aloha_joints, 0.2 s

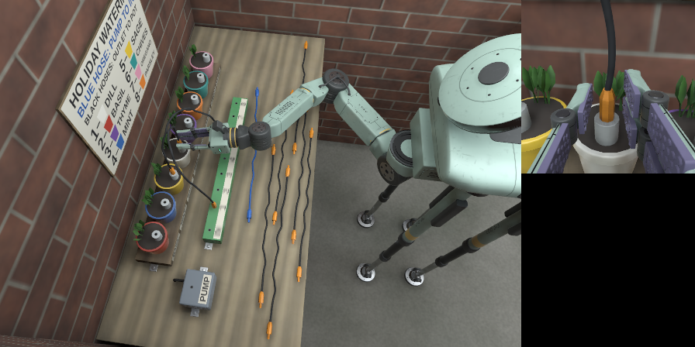R joints 54 95 -79 110 -157 52 73, 929 45 157, 99 13 -10, 14 -99 1, 28. Torso joints 489. Base. Camera 601 621 1131, 6 -45 -89, -99 -13 0
[0.937, 1.652, -1.379, 1.920, -2.741, 0.900, 1.280, 0.23, 0.489, 0.000, 0.000, 0.000]

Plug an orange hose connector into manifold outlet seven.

[0.937, 1.652, -1.379, 1.920, -2.741, 0.900, 1.280, 0.24, 0.489, 0.000, 0.000, 0.000]
